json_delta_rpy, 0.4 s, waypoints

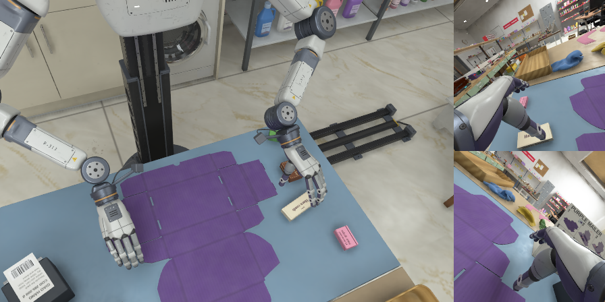R 530 -242 906, 36 3 -93, 93 7 36, 96, tips 15 -12 123, 21 106 124, 4 106 125, -13 107 122, -28 104 102. L 591 227 974, 39 -12 -91, -89 -29 -34, 96, tips 15 12 123, 21 -106 124, 4 -106 125, -13 -107 122, -28 -104 102. Base. Camera 916 -237 1856, -49 31 -81, 42 90 9

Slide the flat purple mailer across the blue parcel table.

{"right": {"position": {"x": -0.2, "y": 0.0, "z": 0.2}, "thumb": {"thumb_x": -0.1, "thumb_y": 0.1, "thumb_z": 0.0}, "index": {"index_x": 0.0, "index_y": -0.1, "index_z": 0.0}, "middle": {"middle_x": 0.0, "middle_y": -0.1, "middle_z": 0.0}, "ring": {"ring_x": 0.0, "ring_y": -0.1, "ring_z": 0.0}, "little": {"little_x": 0.0, "little_y": -0.1, "little_z": 0.0}}, "left": {"position": {"x": -41.5, "y": -47.4, "z": -68.5}, "rotation": {"roll": -1.2, "pitch": 0.4, "yaw": -9.2}, "thumb": {"thumb_x": 0.0, "thumb_y": -0.1, "thumb_z": 0.0}, "index": {"index_x": 0.0, "index_y": 0.1, "index_z": 0.0}, "middle": {"middle_x": 0.0, "middle_y": 0.1, "middle_z": 0.0}}}
